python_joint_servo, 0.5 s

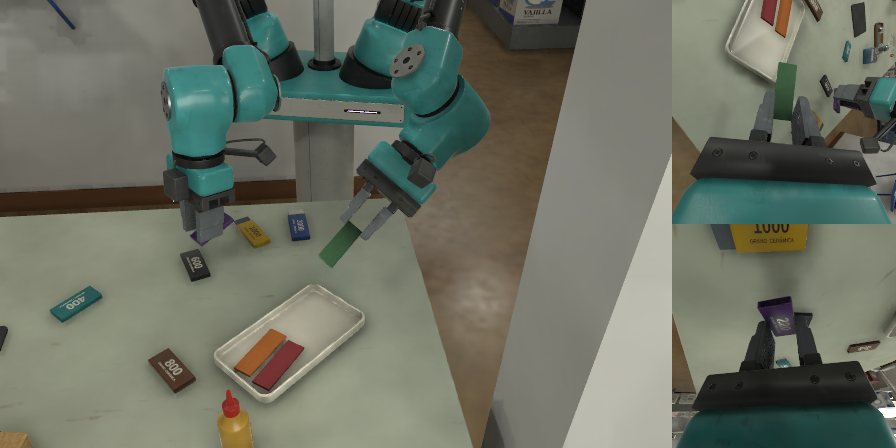R joints -19 65 59 -28 59 72, 811 -36 907, 13 -4 -99, 63 78 5, 28. L joints 1 51 67 36 35 141, 830 194 949, 51 -59 -63, -29 -81 52, 24. Camera 1473 265 1421, -80 -13 -59, -15 99 -1
right.servo_j([-0.335, 1.130, 1.034, -0.488, 1.034, 1.258])
right.gripper.move(0.028)
left.servo_j([0.016, 0.889, 1.171, 0.635, 0.615, 2.453])
left.gripper.move(0.024)

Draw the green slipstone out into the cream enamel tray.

right.servo_j([-0.436, 1.282, 0.914, -0.779, 1.038, 1.454])
right.gripper.move(0.000)
left.servo_j([0.017, 0.935, 1.069, 0.410, 0.630, 2.414])
left.gripper.move(0.000)
